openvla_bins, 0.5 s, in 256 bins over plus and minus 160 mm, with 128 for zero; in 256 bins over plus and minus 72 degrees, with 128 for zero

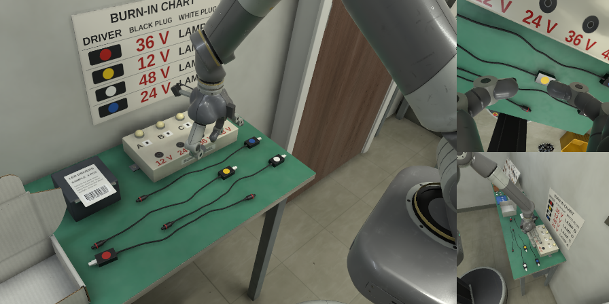R -54 -17 976, -8 73 68, 49 -57 66, 35, tips 0 -30 158, 30 122 159, 0 28 160, -30 123 159. Base. Camera 754, 8 -74 -67

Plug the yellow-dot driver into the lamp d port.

142 140 140 123 177 172 59 128 128 128 128 128 128 128 128 128 128 128 128 128 128 128
